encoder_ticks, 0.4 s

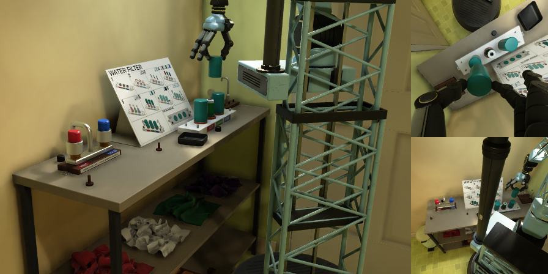R joints -11 18 14 123 -4 40 -80, 537 211 1143, -1 3 -100, -30 95 3, 50, tips 0 -38 175, 30 99 175, 0 35 177, -30 99 175. Torso joints 638. Camera -1373 762 1400, 92 -25 -30, -25 -97 3
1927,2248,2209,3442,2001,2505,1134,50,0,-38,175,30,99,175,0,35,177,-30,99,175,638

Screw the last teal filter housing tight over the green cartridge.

1966,2231,2287,3462,1974,2518,779,35,0,-9,166,30,99,175,0,-7,160,-30,99,175,638
